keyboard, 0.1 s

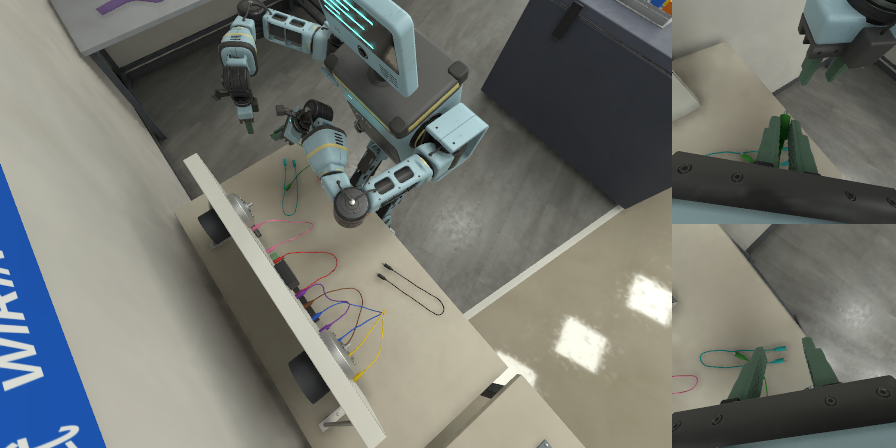R -324 903 757, -8 100 -1, -19 -1 98, 44. L -212 864 680, -73 67 16, 22 1 98, 11. Base. Camera 1133, -1 93 37, 100 1 0

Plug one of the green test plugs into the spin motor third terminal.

R> d1 f5 s3 e3 l3 L> d1 r16 s5 q4 x11
